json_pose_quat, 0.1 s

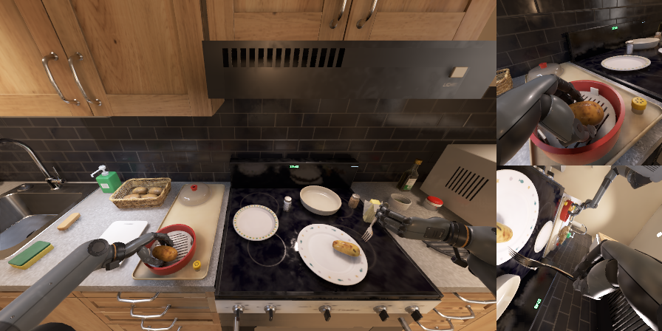R 676 -204 228, 72 65 -22, -65 75 9, 0, tips 14 43 122, 24 56 125, 6 54 124, -13 53 121. L 345 484 46, 27 -46 -85, -96 -18 -21, 45, tips 24 -16 124, 27 -80 125, 6 -76 125, -15 -70 121. Base. Camera 133 38 642, 79 36 -50, 41 -91 0
{"right": {"position": [0.676, -0.204, 0.228], "rotation": [0.572, -0.248, 0.741, 0.250], "gripper": 0.000, "thumb": [0.014, 0.043, 0.122], "index": [0.024, 0.056, 0.125], "middle": [0.006, 0.054, 0.124], "ring": [-0.013, 0.053, 0.121]}, "left": {"position": [0.345, 0.484, 0.046], "rotation": [0.086, 0.723, -0.634, 0.262], "gripper": 0.045, "thumb": [0.024, -0.016, 0.124], "index": [0.027, -0.080, 0.125], "middle": [0.006, -0.076, 0.125], "ring": [-0.015, -0.070, 0.121]}, "base": [0.000, 0.000, 0.000]}

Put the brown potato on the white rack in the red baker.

{"right": {"thumb": [0.016, 0.078, 0.101], "index": [0.022, 0.034, 0.115], "middle": [0.006, 0.042, 0.118], "ring": [-0.013, 0.046, 0.118]}, "left": {"gripper": 0.051, "thumb": [0.023, -0.012, 0.124], "index": [0.027, -0.084, 0.125], "middle": [0.006, -0.081, 0.125], "ring": [-0.015, -0.077, 0.121]}}
